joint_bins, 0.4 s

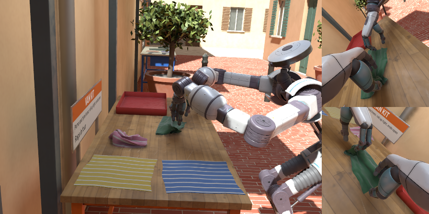R joints 126 42 -84 113 61 -70 53, 764 -37 908, 4 1 -100, 93 38 5, 49, tips 21 23 153, 30 93 155, 6 93 154. L joints 113 46 -61 92 102 -76 -35, 791 155 926, 2 -3 -100, -22 98 -3, 49, tips 21 -23 153, 30 -93 155, 6 -93 155. Torso joints 271. Base. Camera 881 1900 1459, 0 -97 -26, -100 -2 4

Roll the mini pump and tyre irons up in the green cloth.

130 120 124 131 109 99 179 106 128 128 128 128 128 128 128 128 128 126 125 130 121 137 119 109 106 128 128 128 128 128 128 128 128 128 128 128 128 128
